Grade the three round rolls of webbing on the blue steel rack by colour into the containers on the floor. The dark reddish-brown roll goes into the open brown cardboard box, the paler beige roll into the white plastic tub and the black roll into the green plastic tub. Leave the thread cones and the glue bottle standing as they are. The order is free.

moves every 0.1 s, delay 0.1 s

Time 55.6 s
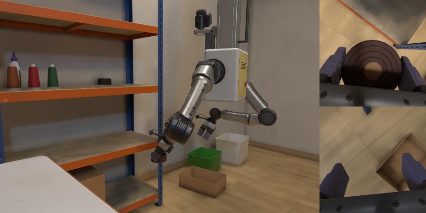C507 R573604654450586489479500598094e668563620 L499614576449584520537500593085e521552488

L511518501
hold
hold
hold
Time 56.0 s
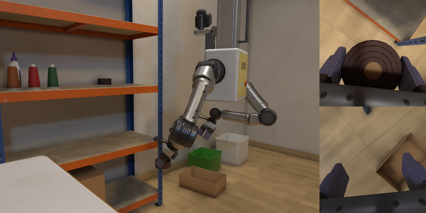C507 R573604654450586489479500598094e668564620 L503621577448583520537500593085e526557490

hold
hold
B498495495
B495487485
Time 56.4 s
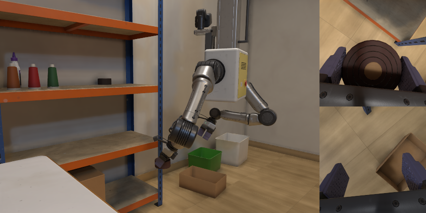C507 R573604654450586489479500598094e668564620 L503621577448583520537500593085e526557490

B492477474
B489467463
B486458454
B485450446
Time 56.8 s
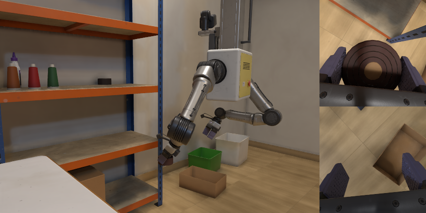C507 R586605662449586493488500599094e676564621 L509620592450583525545500589085e525556501

B486443440
B488438435
B490434432
B492432431
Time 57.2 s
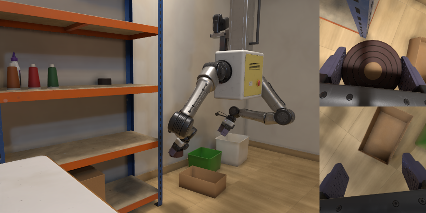C507 R616605682449586503506500600094e696563624 L528621627456583533560500580085e527557533

B496431430
B500434432
B503439437
B506445443
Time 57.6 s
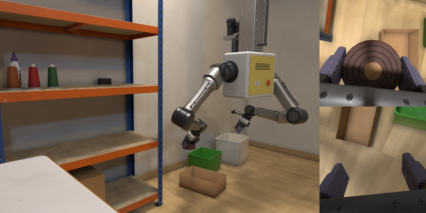C507 R651604703450586513526500597094e717563628 L553621667463583542575500566085e532557573

B507452449
B507461457
B507470467
B505480478
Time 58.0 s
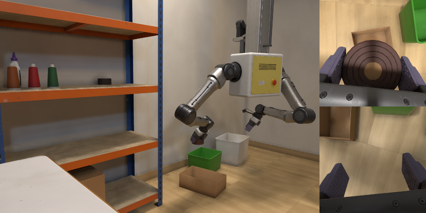C507 R674604715453586520539500592094e730563631 L572621693470583547584500555085e539557605

B503490489
hold
hold
hold
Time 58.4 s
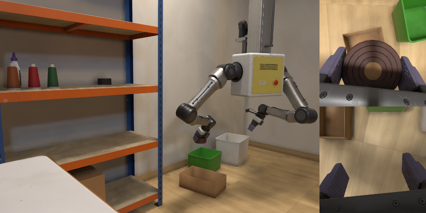C507 R678604717453586521542500591094e733564632 L575621698471583547585500552085e541557615

hold
hold
hold
hold
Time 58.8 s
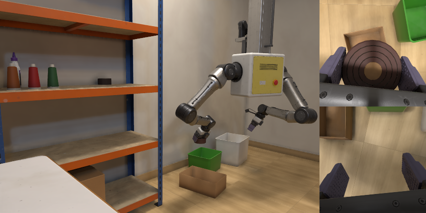C507 R678604716453586521542500591094e733564632 L575621697471583547585500552085e541557614

hold
hold
hold
L503513499
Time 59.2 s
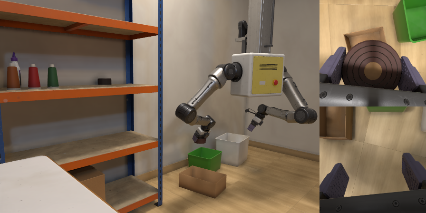C507 R677605716453586521542500591094e733564632 L575621697471583547585500552085e541557614

L506528498
L509541495
L510548494499500499500
L511552493
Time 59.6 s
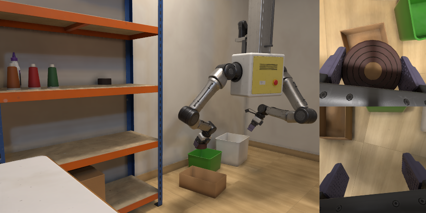C507 R678604716453586521542500591094e733564632 L577631697471583547585500552085e545561614

L511552494498499499500
L512552494498499499500
L513551495498500498500
L514552494497500498500
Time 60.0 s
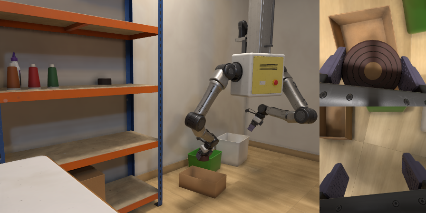C507 R678604716453586521542500591094e733563632 L582654694472585545585500553085e556570617

L514551494496500498500
L513551494497500498500
L512551495497500498500
L510548496497500498500
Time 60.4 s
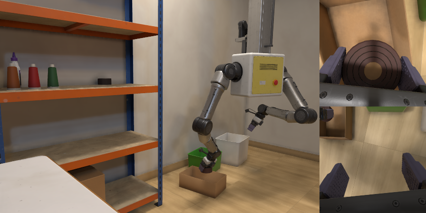C507 R678604716453586521542500591094e733563632 L587676692474587542585500553085e568578623

L507545497
L504539498
L503534498498500500500
L502528498
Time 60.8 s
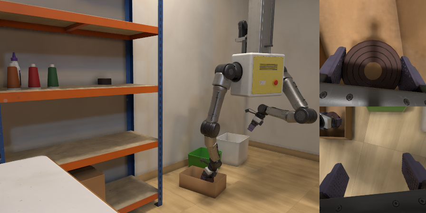C507 R678604716453586521542500591094e733563632 L591697691476589540585499553085e582585634

L500523499
L500517498
L500512499500499500510
L499507499
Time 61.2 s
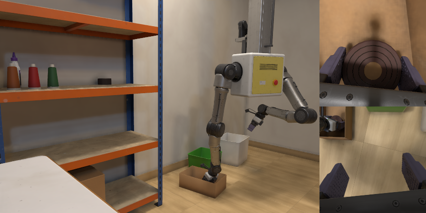C507 R678604716453586521542500591094e733563632 L592706690476589539585500553085e594588646

L499503500
hold
hold
hold
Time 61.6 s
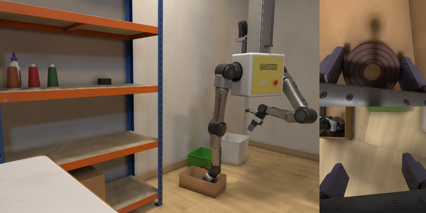C507 R678604716453586521542500591094e733563632 L592708690476589539585500553094e598588651

hold
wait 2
L501492499
L499482499
L494471497500501500500e468495450
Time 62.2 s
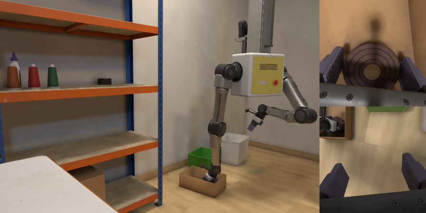C507 R678604717453586521542500591094e733564632 L592707691476589539585500553094e596588648

L491463497500502500500
L490457497501503500500
L487454497502504500500
L483453495502504501500
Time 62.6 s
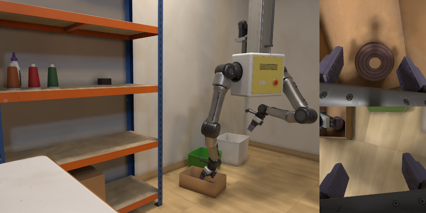C507 R678605716453586521542501591094e733564632 L589692689477589539586500551094e581584628

L479454493502505501500
L477454493502506501500
L478452496502506501500
L483451501502505501500
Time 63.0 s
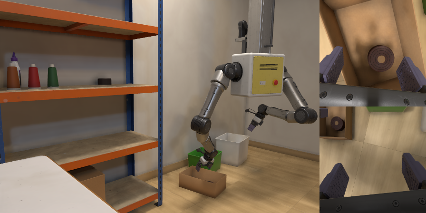C507 R678604716453586521542500591094e733564632 L581672687479588543589500545094e562573616

L488451506503504501500
L492450510502504500500
L495450513502503500500
L497449515502503501500
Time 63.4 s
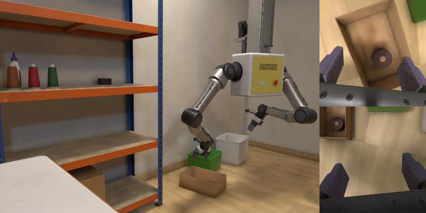C507 R678604716453586521542500591094e733564632 L575651688481586546592500539094e548562612

L499450517
L501454517501502500500
L502461516
L502472512
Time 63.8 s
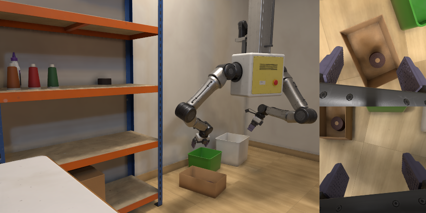C507 R678604716453586521542500591094e733564632 L575630694482586548594500535094e540554613

L501486507
hold
hold
hold
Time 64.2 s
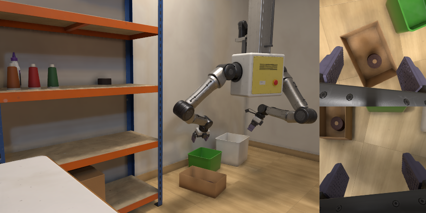C507 R678604716453586521542500591094e733564632 L575622698482586549594499535094e537553614

hold
hold
B499503505
B496511514
B493521526
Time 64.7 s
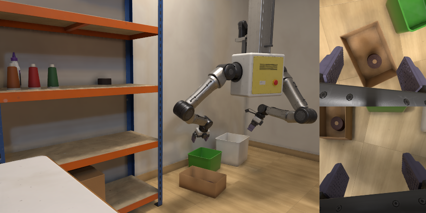C507 R677604717453586521542500591094e733564632 L575622697482585549594499535094e537553613

B492530538
L494499494500500501500 B490539549
B489548557
B490555565
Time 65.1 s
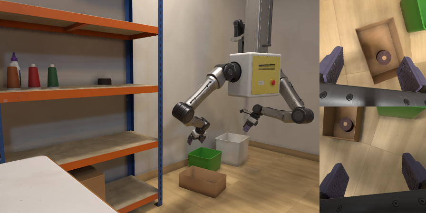C507 R662604710451586516532500595094e726564631 L563622680477585547589500545094e534553592

B491561572
B493565577
B498567578
B502569579
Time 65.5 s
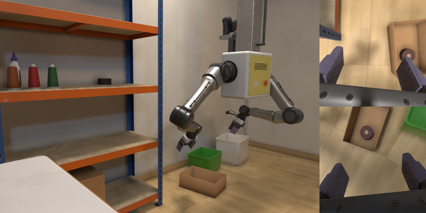C507 R631604693449586506512500599094e709564630 L539622643468585541578500562094e529553552

B505567578
B509563575
B512557570
B513551563
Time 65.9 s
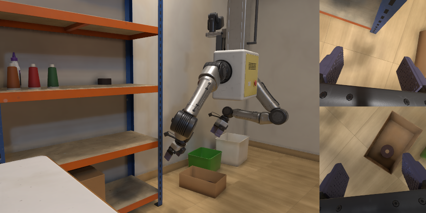C507 R595605670449586494489500599094e687564628 L517622601459585532562500579094e529553511

B513543554
B512535545
B510525534
B508516522
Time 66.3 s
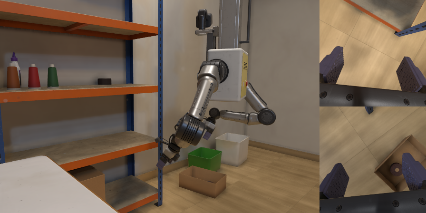C507 R571605653451586485472500596094e668564626 L506622571454585525548500588094e533553485

B504507510
hold
L503501503
hold
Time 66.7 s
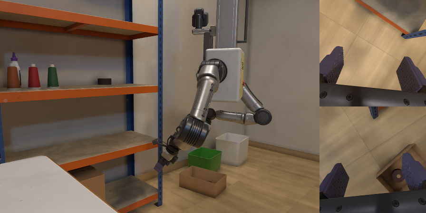C507 R565604649451586483468500595094e664564626 L503622565453585523544500590094e534553479

hold
hold
hold
hold
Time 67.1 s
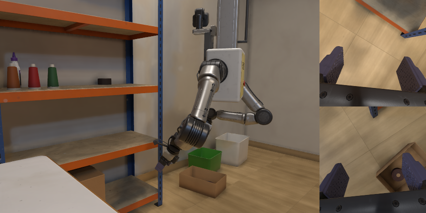C507 R566604649451586483468500595094e664564626 L504622565453585523544500590094e534553479

hold
hold
hold
L493486502500501500500
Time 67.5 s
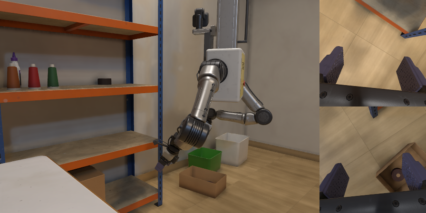C507 R566604650451586483468500595094e664564626 L504622565453585523544500590094e534553479

L486471505500502500500
L479458507500503500500
L477453507500503500500
L476450508500503500500
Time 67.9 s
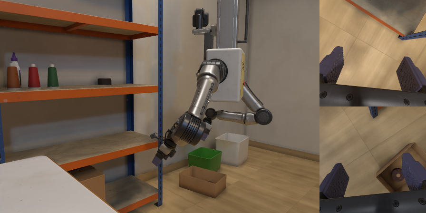C507 R566604649451586483468500595094e664564626 L499612567454585524546500589094e529549478

L477449508500503500500
L478449508500503500500
L479449509500504500500
L479449509500504501500
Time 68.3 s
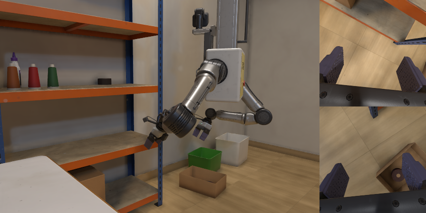C507 R566604649451586483468500595094e664564626 L490590570455585526550500586094e519540478

L479448508501504501500
L480448508501504501500
L482448508500504501500
L483448508500504501500
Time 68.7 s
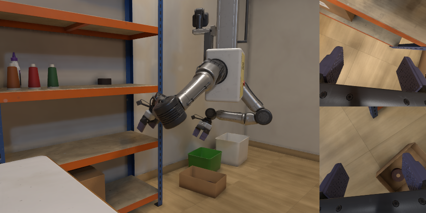C507 R566604650451586483468500595094e664564626 L482571573456585529555500584094e511532479

L483447508501504501500e482488509
L485447508501504501500
L487446508501504501500
L489445507501505501500
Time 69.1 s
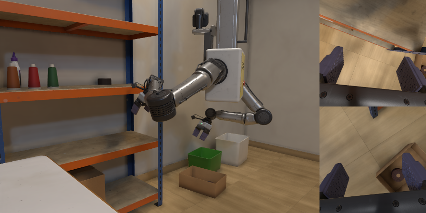C507 R566604649451586483468500595094e664564626 L474545577456584533560500580094e502527483

L491445507502505502500
L495445507502505503500
L498445509503506503500
L494448515503505503500
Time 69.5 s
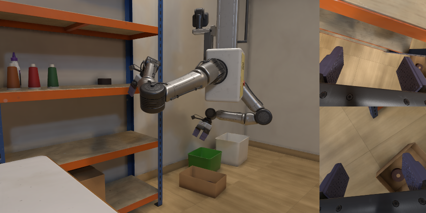C507 R566604649451586483468500595094e664564626 L471525580457582537565500576094e494519489

L487453523502504502500
L478462532502503502500
L471471538
L467480540501500501500
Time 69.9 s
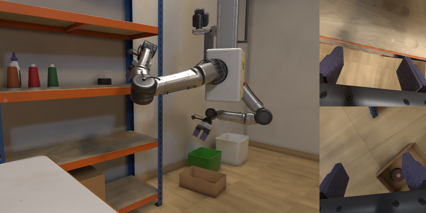C507 R566605649451586483468500595094e664564626 L465501589457579544571500571094e483512503

L465486541501499501500
L464492541500498501500
L463495542500498501500
L462498542500498500500
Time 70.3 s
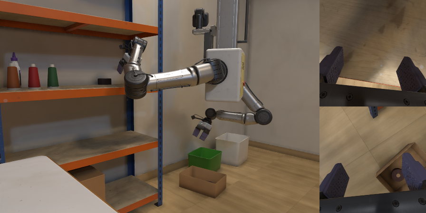C507 R566604649451586484468500595094e664564626 L451495606456578544570500571094e474508522

L461500542500497500500e493497542
L461502541500497500500
L462504541500497500500
L461505541500496501500
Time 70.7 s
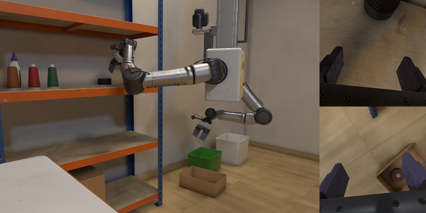C507 R566604649451586484468500595094e664563626 L435494624455579542568500573094e471505541

L461506540500496501500
L465506536500497500500
L471506530500497500500
L483505517
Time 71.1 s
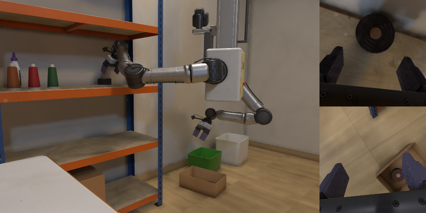C507 R566604649451586484468500595094e664563626 L421495639454579539565500576094e471499559

hold
hold
L499502498
L498503500
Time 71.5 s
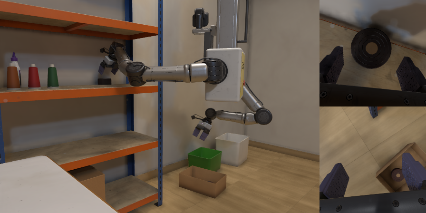C507 R566604649451586483468500595094e664563626 L415496646453579538564500577094e472498564

L497511502
L495520503
L493524504
L492522505501500501500
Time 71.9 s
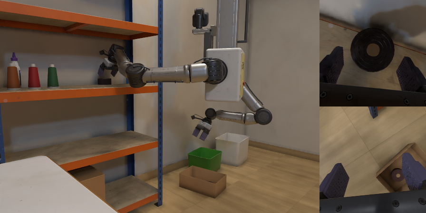C507 R566604650451586483468500595094e664563626 L414501646453579538563500577094e472500564

L490517507
L489511508
L490506508
L493503507500500500460
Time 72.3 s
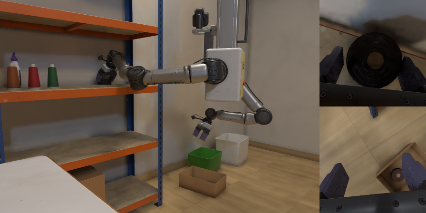C507 R566604649451586483468500595094e664563626 L410508649452579539563500577094e473503567

L496501503500500500460
L498500501500500500460
L499499501500500500460
L499499501500500500490
